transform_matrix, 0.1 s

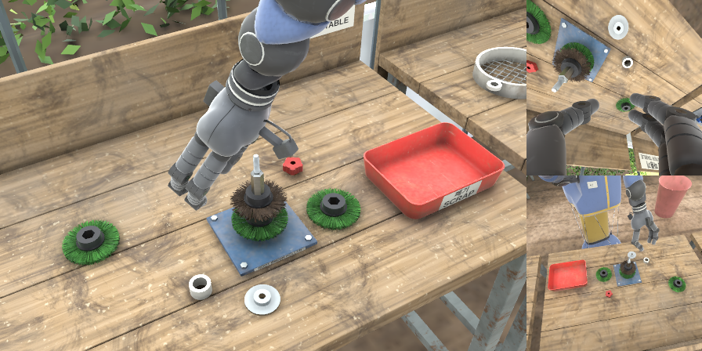R 747 16 216, 39 15 -91, -22 97 6, 50, tips 0 -37 176, 15 35 178, -15 36 178. Base. Camera 245 347 746, 56 -49 -67, -68 -73 -4
matrix: -0.892 -0.224 0.393 0.747 -0.180 0.973 0.146 0.016 -0.415 0.059 -0.908 0.216; gripper: 0.050; thumb: 0.000 -0.037 0.176; index: 0.015 0.035 0.178; middle: -0.015 0.036 0.178
base: 0.000 0.000 0.000

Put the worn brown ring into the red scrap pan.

matrix: -0.892 -0.215 0.398 0.753 -0.182 0.976 0.118 -0.022 -0.414 0.033 -0.910 0.234; thumb: 0.000 -0.036 0.176; index: 0.015 0.036 0.178
